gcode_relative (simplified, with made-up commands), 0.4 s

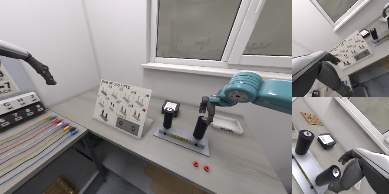R 633 -184 195, 0 0 -100, 100 -1 0, 70, tips 15 4 124, 24 89 125, 6 90 125. L 380 364 398, 0 0 -100, -100 0 0, 96, tips 15 12 123, 21 -106 124, 4 -106 125. Base. Head 12 29. Camera 219 19 500, 86 18 -48, 21 -98 0

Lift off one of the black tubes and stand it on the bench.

T1 G91 G1 X0.2 Y-0.7 Z-21.5 A0.0 B0.0 C0.0 S55.1
T1 M100 (thumb) -0.1 8.5 0.0
T1 M100 (index) 0.0 -8.8 0.0
T1 M100 (middle) -0.1 -8.8 -0.2
